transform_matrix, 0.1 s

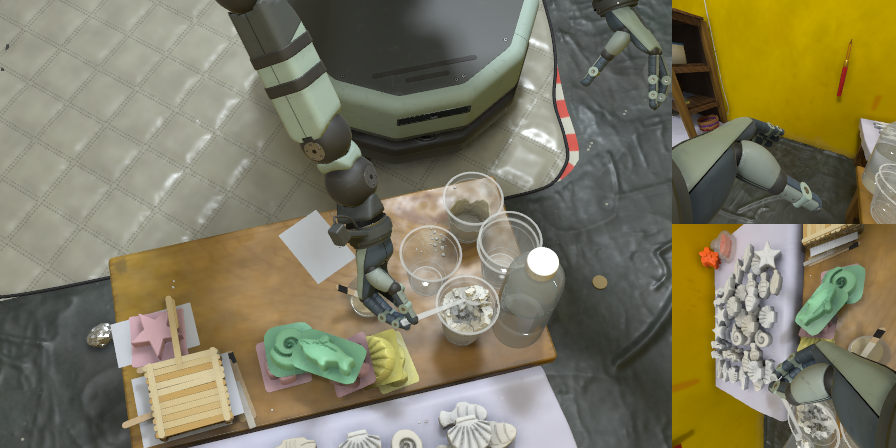R 724 -173 461, 85 52 -11, 15 -44 -89, 0, tips 13 34 104, 19 44 104, 4 43 105, -9 36 47. L 474 200 518, 64 -46 -62, -64 -76 -10, 81, tips 13 10 103, 18 -89 104, 3 -89 105, -11 -90 102. Camera 1129 -320 1617, -44 6 -90, 21 98 -3
right matrix: 0.509 0.146 0.848 0.724 -0.737 -0.436 0.517 -0.173 0.445 -0.888 -0.115 0.461; gripper: 0.000; thumb: 0.013 0.034 0.104; index: 0.019 0.044 0.104; middle: 0.004 0.043 0.105; ring: -0.009 0.036 0.047
left matrix: 0.427 -0.641 0.638 0.474 -0.459 -0.762 -0.457 0.200 0.779 -0.098 -0.620 0.518; gripper: 0.081; thumb: 0.013 0.010 0.103; index: 0.018 -0.089 0.104; middle: 0.003 -0.089 0.105; ring: -0.011 -0.090 0.102

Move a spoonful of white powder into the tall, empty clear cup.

right matrix: 0.486 0.183 0.855 0.722 -0.659 -0.566 0.496 -0.164 0.574 -0.804 -0.154 0.471; thumb: 0.014 0.047 0.099; index: 0.018 0.038 0.102; middle: 0.004 0.036 0.101
left matrix: 0.427 -0.640 0.638 0.474 -0.460 -0.762 -0.456 0.201 0.778 -0.099 -0.620 0.518
